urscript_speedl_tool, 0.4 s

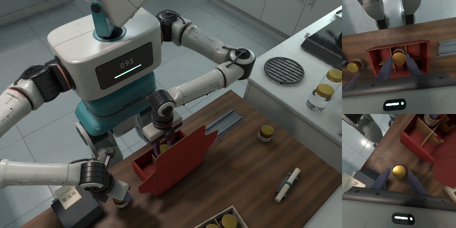R -180 859 339, 7 98 19, 93 1 -37, 65. L -28 829 498, 0 100 0, 78 0 62, 47. Base. Camera 928, 0 78 62, 100 0 0

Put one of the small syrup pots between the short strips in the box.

speedl(in_tool([-0.001, 0.000, 0.017, 0.00, 0.00, 0.00]), a=5) # right
rq_move(126) # right
speedl(in_tool([0.000, 0.000, 0.080, 0.00, 0.00, 0.00]), a=5) # left
rq_move(179) # left
set_base([0.000, 0.000, 0.000])
